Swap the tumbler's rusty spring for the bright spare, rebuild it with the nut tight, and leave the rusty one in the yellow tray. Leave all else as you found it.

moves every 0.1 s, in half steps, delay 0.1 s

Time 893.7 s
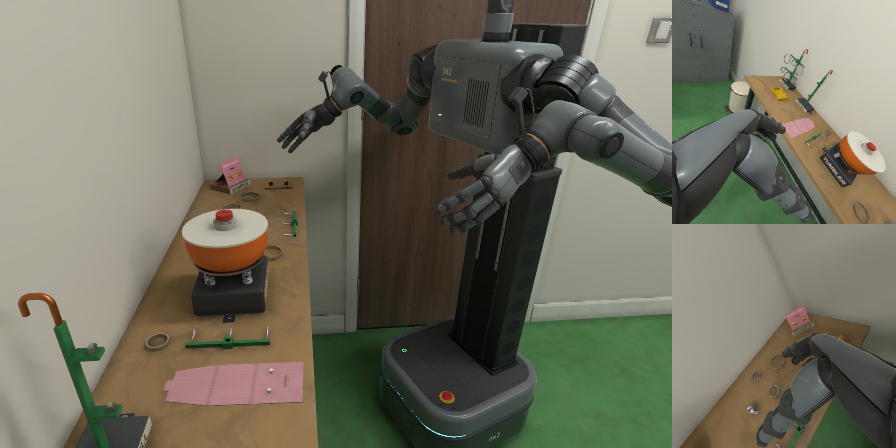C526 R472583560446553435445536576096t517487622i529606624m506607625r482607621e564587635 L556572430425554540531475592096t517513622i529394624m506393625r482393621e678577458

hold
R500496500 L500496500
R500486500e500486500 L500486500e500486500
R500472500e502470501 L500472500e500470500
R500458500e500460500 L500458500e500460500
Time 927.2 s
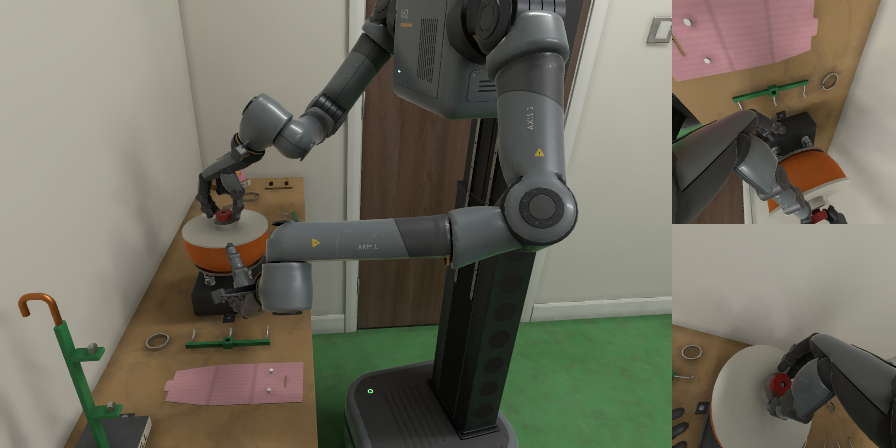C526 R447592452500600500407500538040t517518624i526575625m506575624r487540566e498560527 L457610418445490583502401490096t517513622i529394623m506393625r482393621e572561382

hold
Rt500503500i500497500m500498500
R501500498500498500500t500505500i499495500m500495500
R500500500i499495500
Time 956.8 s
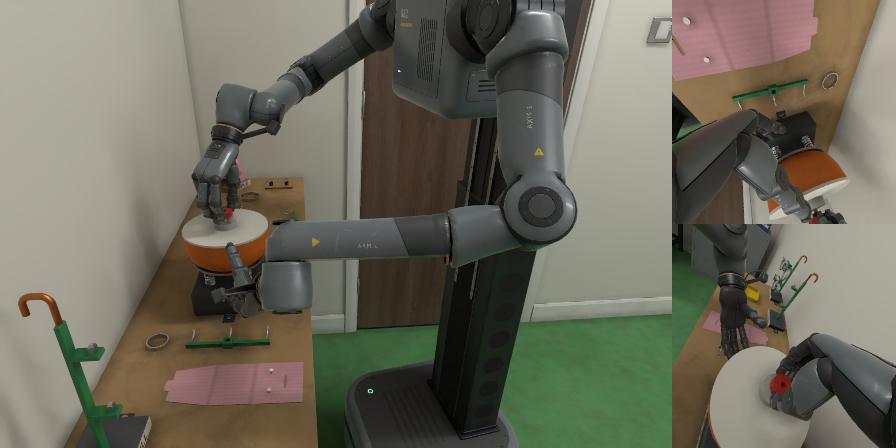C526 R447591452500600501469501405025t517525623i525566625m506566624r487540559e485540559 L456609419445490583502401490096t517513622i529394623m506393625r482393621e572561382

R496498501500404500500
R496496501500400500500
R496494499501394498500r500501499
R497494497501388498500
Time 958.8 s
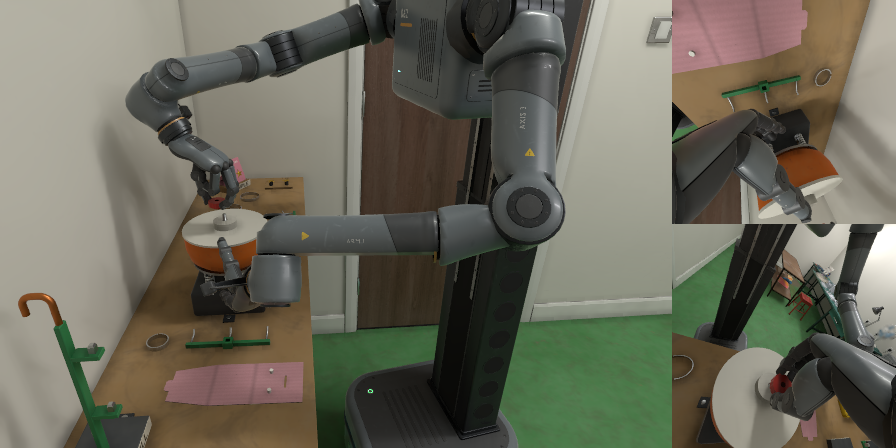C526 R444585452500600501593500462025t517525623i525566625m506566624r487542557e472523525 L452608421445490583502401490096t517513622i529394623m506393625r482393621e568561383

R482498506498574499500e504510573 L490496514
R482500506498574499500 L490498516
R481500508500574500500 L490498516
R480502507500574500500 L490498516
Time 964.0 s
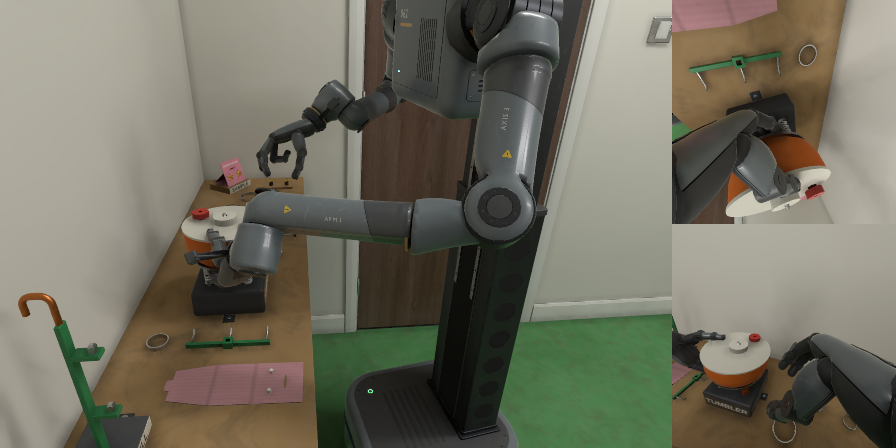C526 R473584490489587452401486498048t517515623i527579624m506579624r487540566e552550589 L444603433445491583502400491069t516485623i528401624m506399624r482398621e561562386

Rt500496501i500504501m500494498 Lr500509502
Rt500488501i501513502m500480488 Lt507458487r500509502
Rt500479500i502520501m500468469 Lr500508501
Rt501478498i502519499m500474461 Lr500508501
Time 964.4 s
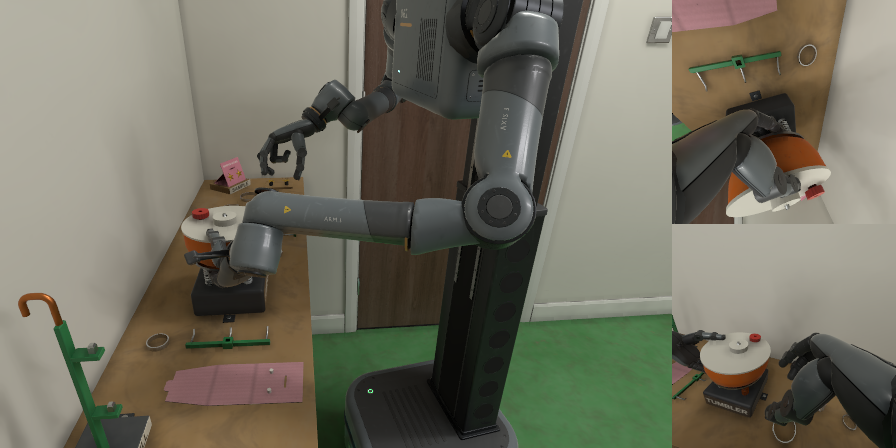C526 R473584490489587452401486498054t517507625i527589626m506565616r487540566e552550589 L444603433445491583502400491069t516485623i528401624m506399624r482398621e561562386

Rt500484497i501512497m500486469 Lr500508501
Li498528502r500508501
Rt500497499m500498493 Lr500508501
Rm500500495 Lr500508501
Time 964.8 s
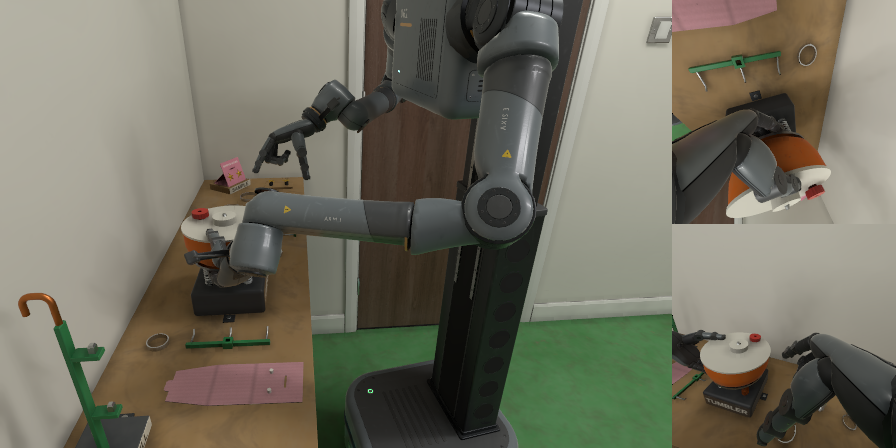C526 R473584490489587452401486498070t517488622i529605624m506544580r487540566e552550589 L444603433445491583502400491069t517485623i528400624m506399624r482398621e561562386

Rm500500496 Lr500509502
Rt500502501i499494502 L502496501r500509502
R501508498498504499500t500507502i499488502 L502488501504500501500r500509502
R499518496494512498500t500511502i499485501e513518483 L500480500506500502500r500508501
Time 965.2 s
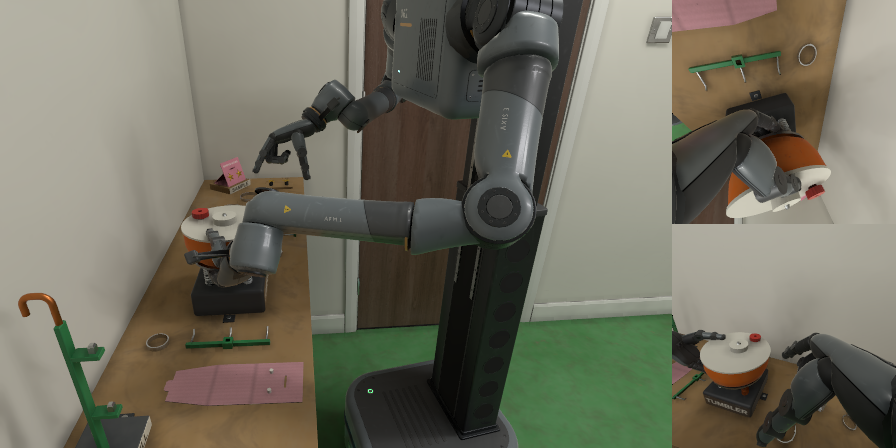C526 R473585490488587452401486499068t517488622i529602625m506544575r487540566e552550589 L444603433445491583502400491069t517485623i528400624m506399624r482398621e561562386

R498534493491522496500t500511501i499489500 L500474500r500508501
R494546490487528495500t500512500i499491499 L502470501r500508501
R493556486485536494500t500510500i499490500 L502468501r500508501
R494562484483540494500t500511500i499489500 L501468498r500508501
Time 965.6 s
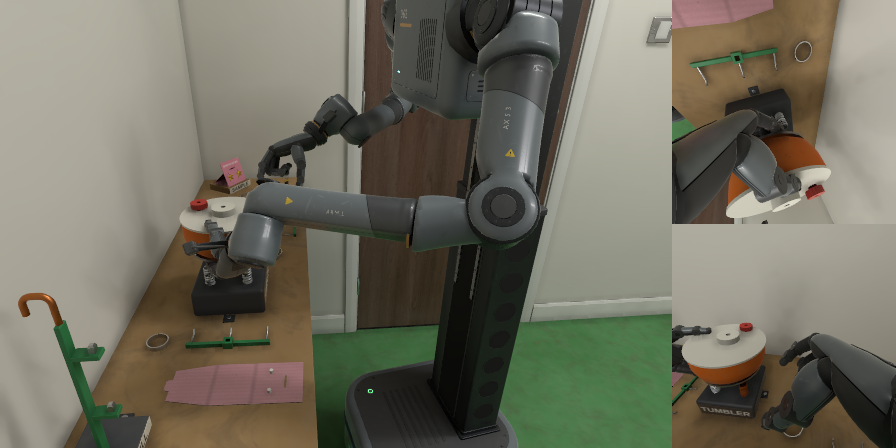C526 R471593488483584448402490517046t517503624i527586625m506544575r487540566e558556582 L444598433445490583502401490069t517485623i528400624m506399624r482398621e562562385

R493562480485538494500t500511500i500495500e541540420 L501466498r500509502
R488554474487532495500t500510500i500495500 L500468500r500509502
R484540473491524496500t500500499i500495500 L499470502r500509502
R484530473494516498500t501511499i499483497m500500498r500500498 L499468502r500508501
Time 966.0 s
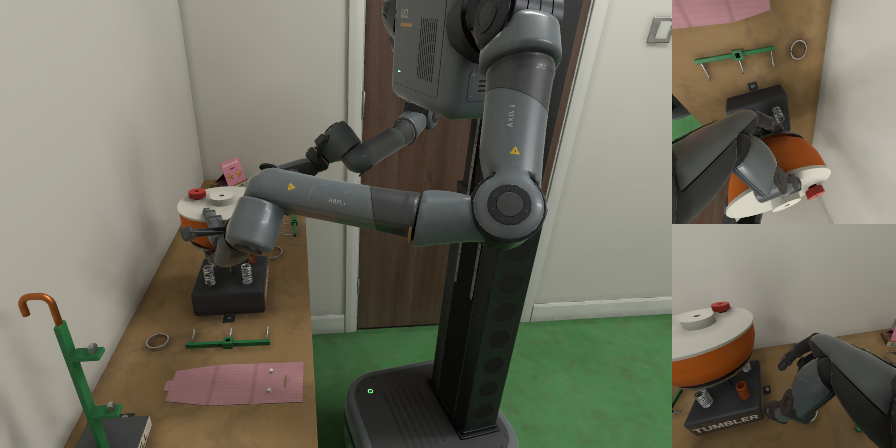C526 R469605483472579445410498543029t517515624i526577625m506544575r487540566e567565565 L444591433445490583502401490069t517485623i528400624m506399624r482398621e562561383

R485520469496510499500t500499500i500499500m500499500r500500501 L500468500r500508501
R486514467t500504500i500498500m500500501r500500501 L500472500r500508501
R482510466498502499500t500499500i501508501m500500501 L502482501r500508501
R481508468t499500500 Lr500509502
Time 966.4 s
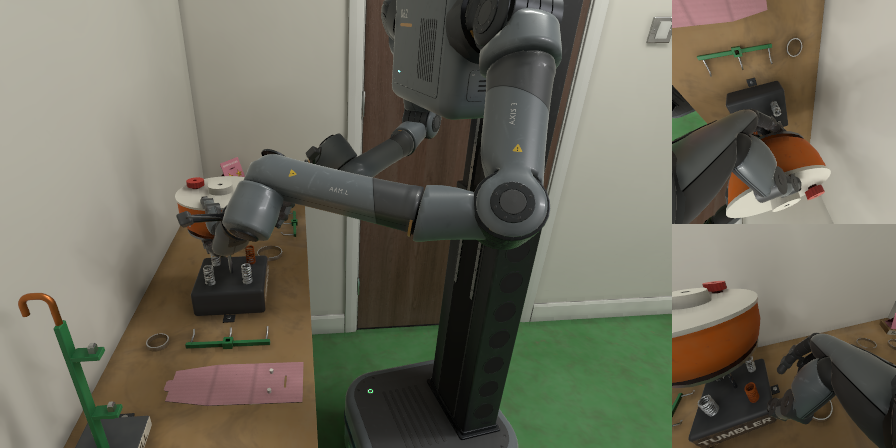C526 R465610477469578445412500548023t517518624i526571625m506543575r487540567e565570555 L444586433445490583502401489069t517485623i528400624m506399624r482398621e562560381

R484506473 L500496500r500509502
R491504479 Lr500509502
R495500488 Lr500508501
Lr500508501
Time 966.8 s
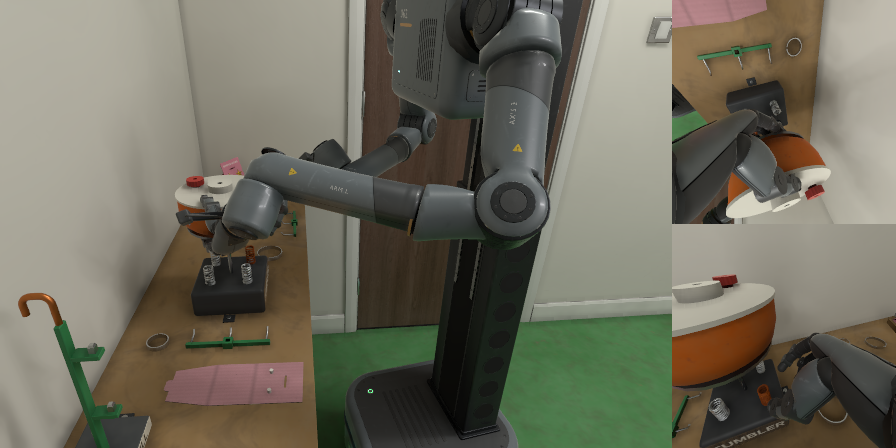C526 R462611471469578445413500549026t516517624i526575625m506544575r487540567e561572550 L444585433445490583502401489069t517485623i528400624m506399624r482398621e562559381

Lr500508501
Lr500508501
Lr500508501
Lr500509502
Lr500509502
Lr500509502
Lr500508501
R499508496t500501500i500499500 Lr500508501
R493522488t501511499i499490499m500500499r500500499e485504494 Lr500508501
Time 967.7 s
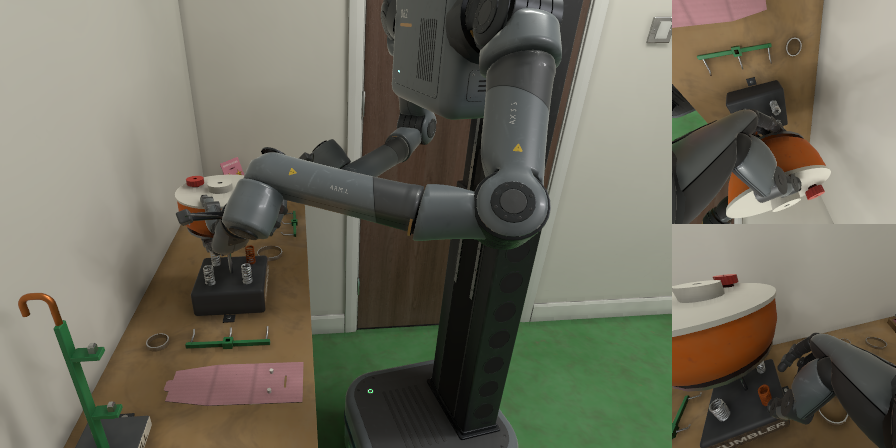C526 R462611471469578445413500549026t516517624i526575625m506544575r487540567e561572549 L444585433445490583502401489069t517485623i528400624m506399624r482398621e562559381

R489532480t501503500i500498500m500501500r500499500e479508486 Lr500508501
R487536478t501507499i500493499m500500499r500500499e472508487 Lr500509502
R488534476t500498500i500502500m500500501r500500501e462506494 Lr500509502
R489530479e461504498 Lr500509502
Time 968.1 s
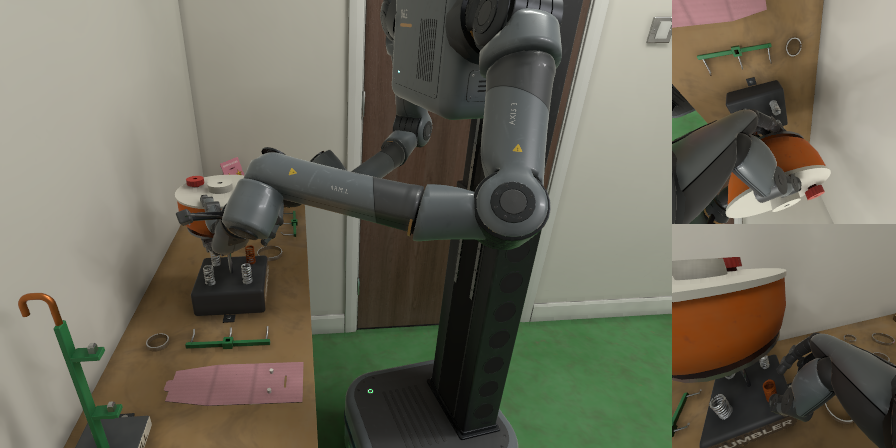C526 R459617468469578445413500549017t517523623i526570624m506544575r487540566e557574547 L444585433445490583502401489069t517485623i528400624m506399624r482398621e562559381

R493520486i500503501 Lr500508501
R497508495 Lr500508501
Lr500508501
Lr500508501
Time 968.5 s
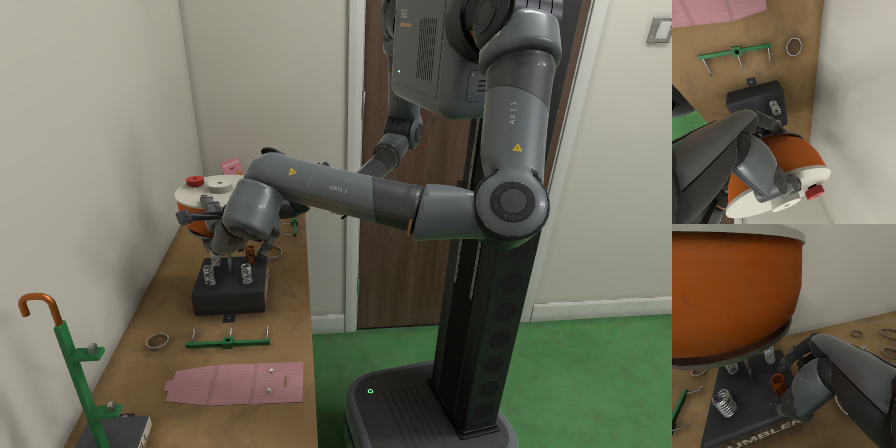C526 R457622465469578445413500549020t517522623i526572625m506544575r487540567e551574546 L444585433445490583502401489069t517485623i528400624m506399624r482398621e562559381

R502500501 Lr500508501
R502500501 Lt506458486i498528501r500509502
Rt500505501i500494500 Lr500509502
R501498498 Lr500509502
Rt500505500i500494500 Li498528502r500508501
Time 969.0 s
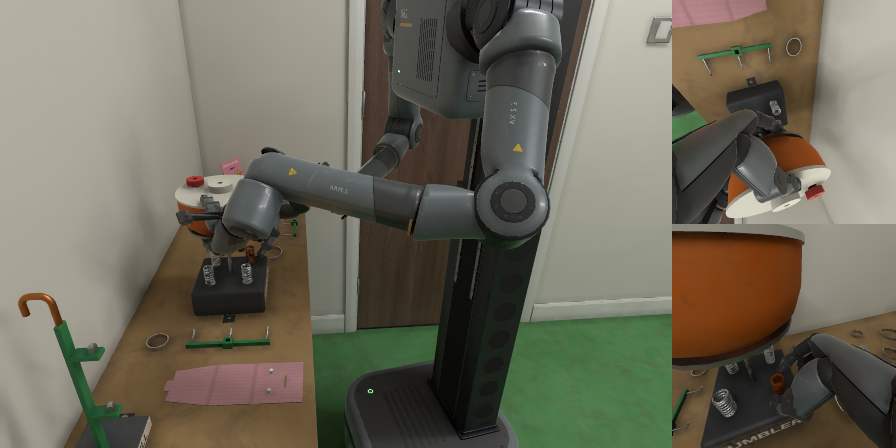C526 R458622465469578445413500549016t517524624i525569625m506544575r487540567e551574546 L444585433445490583502401489069t517485623i528400624m506399624r482398621e562559381

Rt500505500i500494500 Li498528502r500508501
Rt500505500i500494500 Li498528502r500508501
Rt500505500 Li498529502r500509502
Rt500501499 Li498529502r500509502
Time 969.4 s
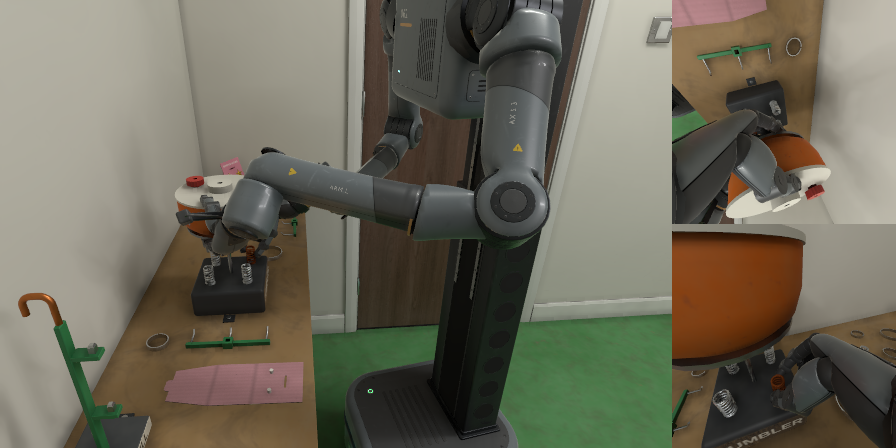C526 R457622464469578445413500549008t517529624i525563626m506544575r487540567e551574546 L444585433445490583502401489069t517485623i528400624m506399624r482398621e562559381

Rt500504499i499493498m500500499r500500499 Li498529502r500509502
Rt501508497i499490496m500500497r500500497 Li498529502r500508501
Rt501511497i499488496 Li498529502r500508501
Rm500500497r500500497 Li498529502r500508501
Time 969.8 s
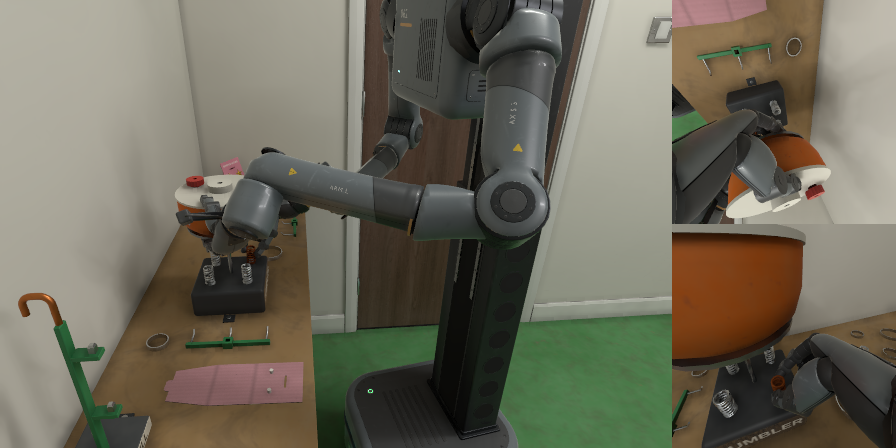C526 R457622464469578445413500549007t516529623i525561625m506544573r487540565e551574546 L444585433445490583502401489069t517485623i528400624m506399624r482398621e562559381

Rt502511497m500500497r500500497 Li498529502r500508501
Rm500500497r500500497 Li498529502r500509502
Rm500500497r500500497 Li498529502r500509502
Li498529502r500509502
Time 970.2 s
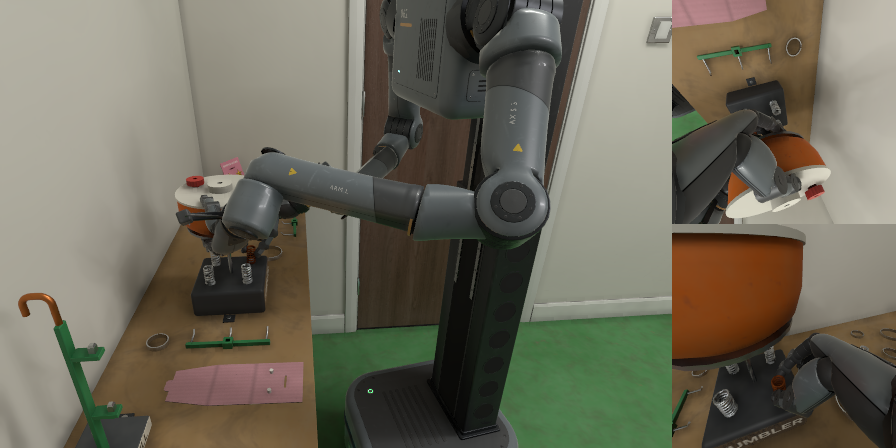C526 R457622464469578445413500549006t516530623i525561625m506544569r487540561e551574546 L444585433445490583502401489069t517485623i528400624m506399624r482398621e562559381

Rm500500497r500500497 Li498529502r500508501
R500494500 Li498529502r500508501
R500484500m500500497r500501498 Li498529502r500508501
R503474503 Li498529501r500508501
R506474510m500500497r500501499 Li498529501r500509502
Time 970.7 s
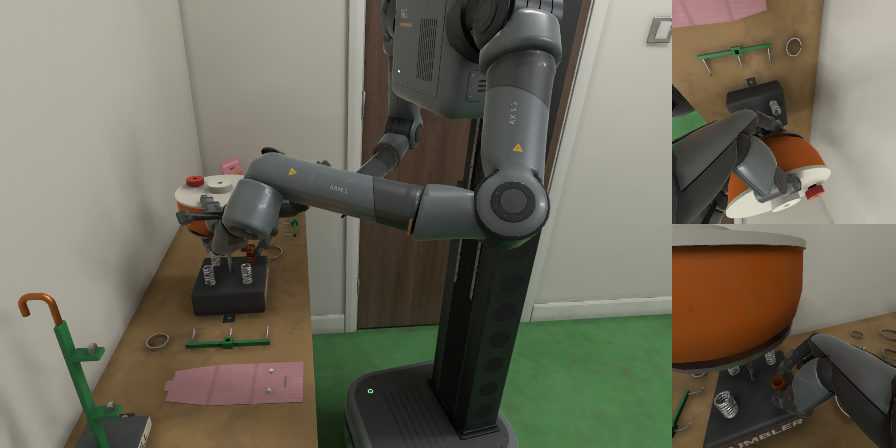C526 R457620464469577445413500549006t516530623i525561625m506544566r487541558e552574546 L444585433445490583502401489069t517485623i528400624m506399624r482398621e562559381

R513474522 Li498529502r500509502
R522478541m500501499r500501499 Li498528502m499517500r500509502
R534480559e536482553 Li498529502m499517500r500508501
R544478569502500501500e545474563 Li498529502m499517500r500508501
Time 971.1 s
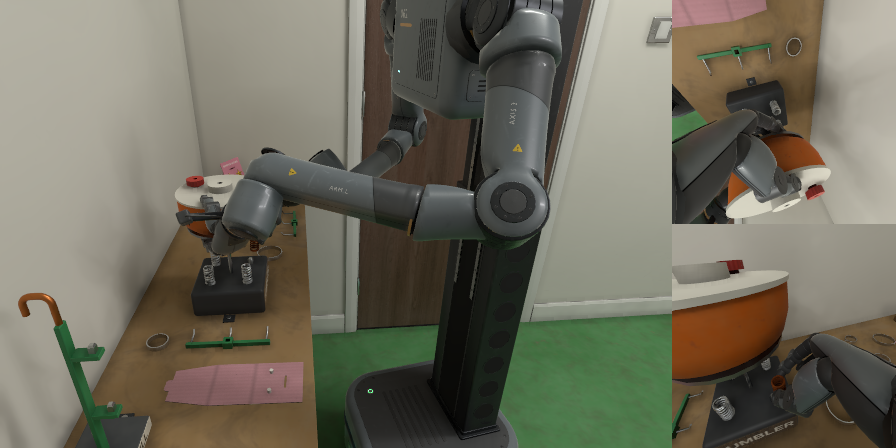C526 R460615469469578445413500549006t516530623i525561625m506544563r487542557e556573551 L444585433445490583502401489069t517485623i528400624m506399624r482398621e562559381

R557478550505500497500e548474547 Li498529502m499517500r500508501
R572484502512498493500e539486508 Li498529501m499517500r500508501
R575496458517498492500e526502472 Li498529501m499517500r500508501
R564510428512498493500e513512450 Li498529502m499517500r500509502
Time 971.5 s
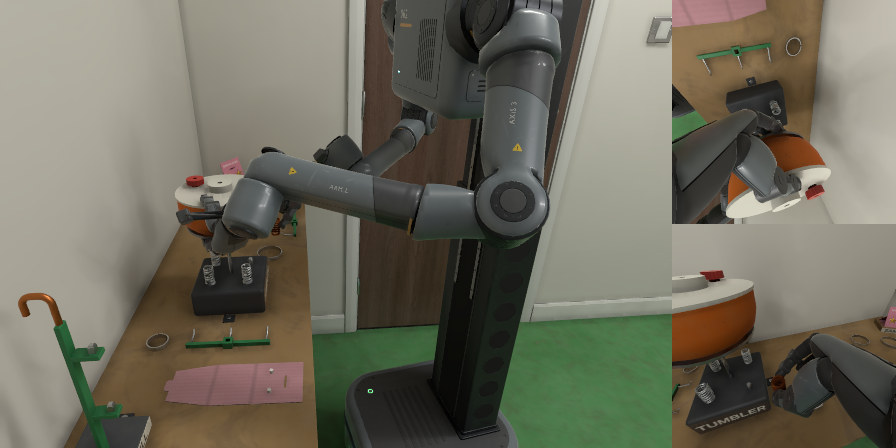C526 R472611478472581448412500548006t516530623i525561625m506545564r486542557e565568560 L444585433445490583503401489069t517485623i528400624m506399624r482398621e562559381

R544524418502498499500e500516446 Li498529502m499517500r500509502
R520536416491496504500t504510497i499489496e485516453 L499498502502498499500i498529502m499517500r500509502
R504540431486496507500e471514470 L499498502i498529502m499517500r500508501
R499532450486498507500e460512488 Li498529501m499517500r500508501
